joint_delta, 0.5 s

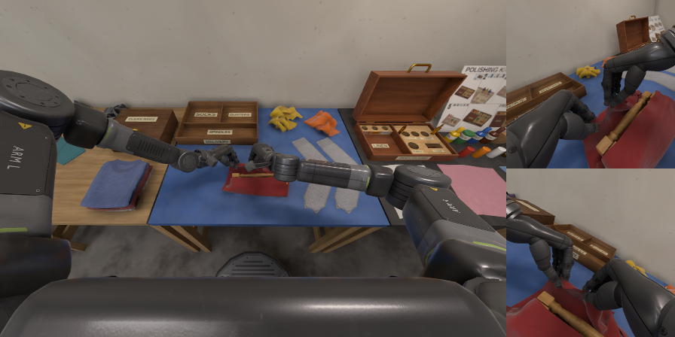R joints 58 32 -88 106 9 -52 89, 485 4 80, 20 34 -92, 94 19 28, 0, tips 14 39 125, 22 51 126, 3 49 126, -12 46 122, -28 49 109. L joints 99 30 -147 100 128 23 6, 480 69 67, -1 -50 -86, -90 38 -21, 0, tips 15 -39 126, 21 -53 126, 4 -50 126, -13 -47 122, -28 -49 109. Torso joints 362. Base. Head 0 54. Camera 68 0 624, 58 0 -82, 0 -100 0

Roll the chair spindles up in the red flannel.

R489516498566481449514500t502520492i498488495m502493497r500501500l500501500 L512524501563574517406500t502478491i499515494m500506497r500500500l500500500 B500500500
